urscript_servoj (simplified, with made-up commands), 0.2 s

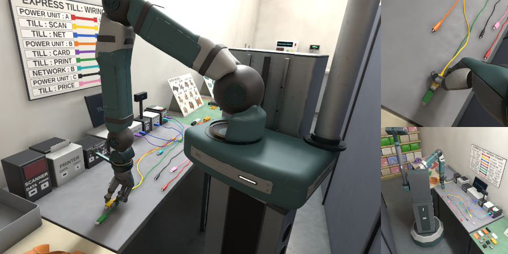R joints 64 53 128 -1 99, 237 -297 821, 57 18 -80, -77 -23 -60, 0, tips 51 53 112, 20 43 117, 5 37 70. Torso joints 752. Base. Camera 522 288 1343, -68 -64 -36, -70 72 5
servoj([1.1236, 0.9210, 2.2371, -0.0135, 1.7234])
rq_move(255)
set_thumb([0.051, 0.053, 0.112])
set_index([0.020, 0.043, 0.117])
set_middle([0.005, 0.037, 0.070])
set_torso([0.752])
set_base([0.000, 0.000, 0.0000])

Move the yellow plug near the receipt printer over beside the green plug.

servoj([1.2060, 0.9226, 2.2236, -0.0016, 1.6266])
set_thumb([0.046, 0.055, 0.113])
set_index([0.020, 0.041, 0.116])
set_middle([0.006, 0.037, 0.071])
set_base([0.000, 0.000, -0.0001])
